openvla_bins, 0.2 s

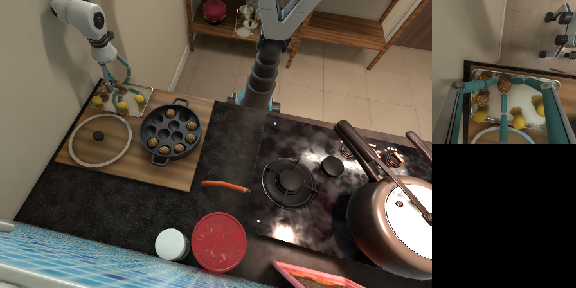R -403 -248 923, -8 44 89, 82 54 -20, 39, tips 0 -26 199, 23 13 200, -23 13 199. Base. Camera 759, 2 -46 -89

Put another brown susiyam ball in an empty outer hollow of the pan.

128 128 128 128 128 128 45 128 131 128 125 127 128 130 127 128 128 128 128
